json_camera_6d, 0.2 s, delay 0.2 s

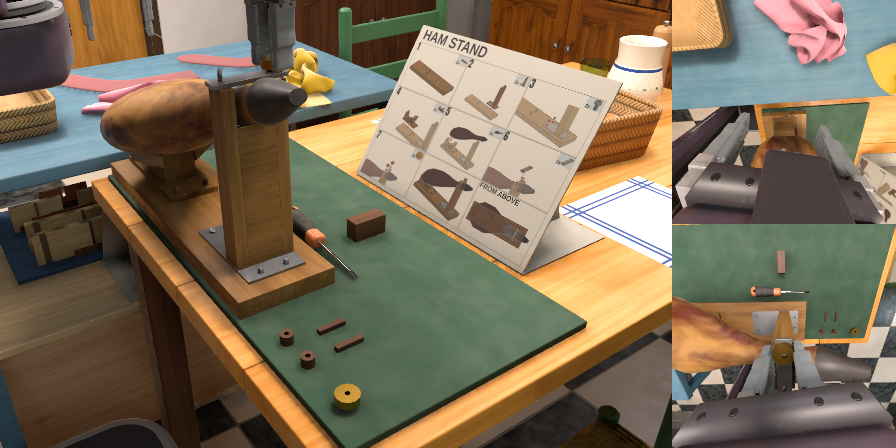R -79 -208 822, 0 87 50, 69 36 -63, 29. L -401 -360 1229, 0 87 49, 94 -16 28, 94. Base. Camera 1310, -1 -87 -50
{"right": {"position": [-0.079, -0.208, 0.822], "rotation": [0.724, -0.344, 0.597, 0.689, 0.357, -0.630], "gripper": 0.029}, "left": {"position": [-0.401, -0.360, 1.229], "rotation": [-0.327, -0.465, 0.823, 0.945, -0.164, 0.283], "gripper": 0.094}, "base": [0.000, 0.000, 0.000]}

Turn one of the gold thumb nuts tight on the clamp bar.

{"right": {"position": [-0.080, -0.208, 0.822], "rotation": [0.725, -0.345, 0.596, 0.689, 0.357, -0.631], "gripper": 0.044}, "left": {"position": [-0.401, -0.360, 1.229], "rotation": [-0.327, -0.465, 0.823, 0.945, -0.164, 0.283], "gripper": 0.094}, "base": [0.000, 0.000, 0.000]}
